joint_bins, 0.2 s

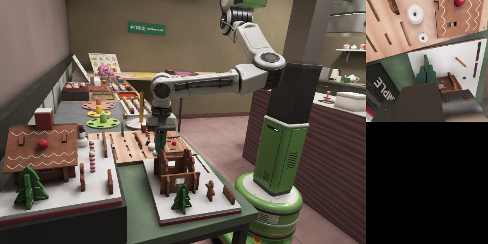R joints -83 64 103 95 -63 -81 77, 705 192 65, 0 0 -100, -100 8 0, 7. Torso joints 596. Base. Camera 927 888 404, -38 -87 -31, -92 38 7

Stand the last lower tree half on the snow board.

128 127 129 127 129 129 129 21 128 128 128 128
